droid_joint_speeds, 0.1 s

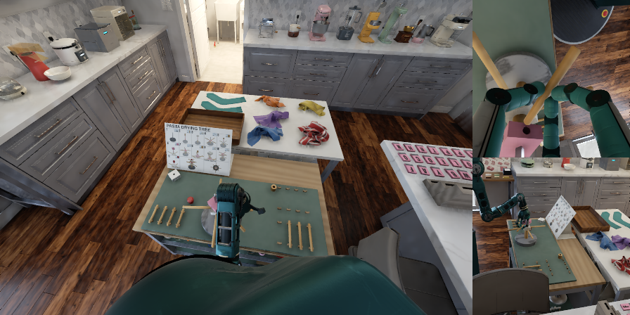R joints 36 3 120 -19 -104 -142, 317 -186 213, -4 24 -97, -13 96 24, 8, tips 0 -18 153, 8 5 149, -8 4 149. Torso joints 775. Base. Head -35 50. Camera 93 -44 935, 52 -37 -77, -57 -82 0

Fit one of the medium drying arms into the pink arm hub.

[-0.06, 0.02, -0.02, -0.03, -0.01, -0.06, 1.00, 0.000, 0.000, 0.000, 0.000, 0.000, 0.000, 0.000, 0.000, 0.000, 0.000, 0.000, 0.000, 0.00, 0.00, 0.00]
